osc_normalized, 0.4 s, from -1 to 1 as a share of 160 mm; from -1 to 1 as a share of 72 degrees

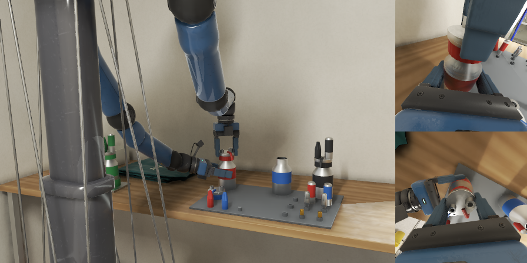R 631 -22 992, 0 1 -100, 65 -76 0, 62. L 632 -23 915, 58 -77 -26, -80 -60 0, 71. Base. Camera -775 -730 1338, 85 51 -16, 51 -86 -3

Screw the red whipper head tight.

[0.003, -0.001, -0.002, 0.001, 0.000, -0.054, -0.11, 0.000, 0.000, 0.000, 0.000, 0.000, 0.000, -0.27, 0.000, 0.000, 0.000]
